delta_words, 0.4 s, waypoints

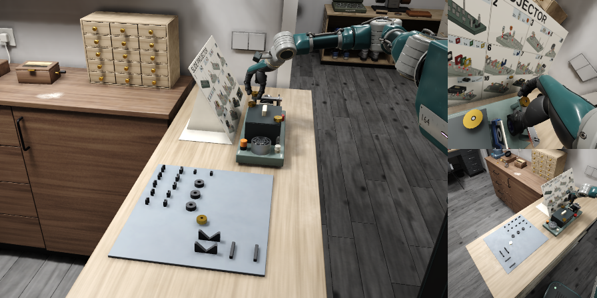R 125 566 1430, -2 100 0, -62 -1 79, 35, tips 16 24 125, 24 70 125, 8 78 127, -10 40 66, -21 39 59. Base. Camera 695, 1 49 87, 100 -2 0

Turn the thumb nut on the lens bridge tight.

R right 13 down 2 away 39 cw 1 close 4t499499500m498491498r500500500l500500499 B500500498
